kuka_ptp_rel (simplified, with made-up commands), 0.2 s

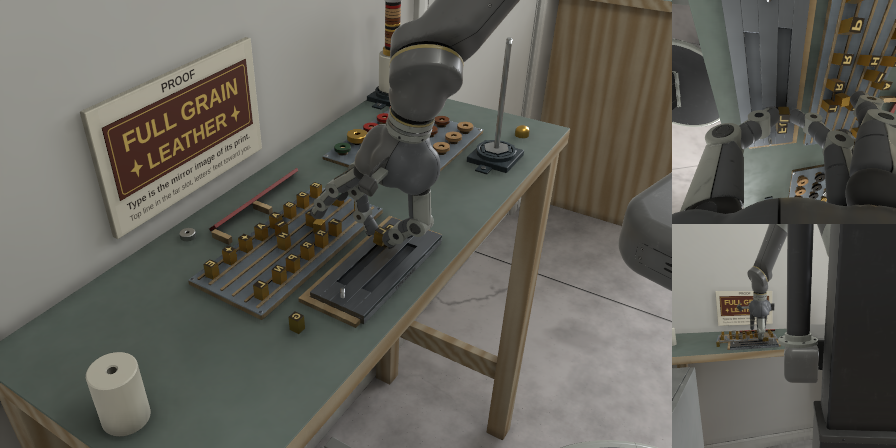R joints -41 20 4 123 -25 31 36, 430 322 52, 21 6 -98, 94 26 22, 11, tips 0 -18 176, 30 95 176, 0 16 178, -30 94 176. Torso joints 802. Base. Camera -170 885 631, 64 -51 -57, -64 -77 -3

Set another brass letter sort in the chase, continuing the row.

PTP_REL {A1 -0.02, A2 0.64, A3 -0.18, A4 0.04, A5 -0.07, A6 -0.78, A7 0.39}
GRIP(0.0)
